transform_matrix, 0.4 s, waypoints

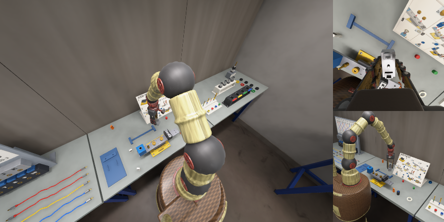R 535 -62 1032, 1 1 -100, 56 -83 0, 39. Base. Camera 42 149 1822, 52 -35 -78, -55 -84 0
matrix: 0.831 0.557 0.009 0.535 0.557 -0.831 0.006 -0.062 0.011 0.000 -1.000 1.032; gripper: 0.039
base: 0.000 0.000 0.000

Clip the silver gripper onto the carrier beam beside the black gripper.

matrix: 0.994 0.108 -0.002 0.428 0.108 -0.994 -0.003 -0.154 -0.003 0.003 -1.000 1.061; gripper: 0.025
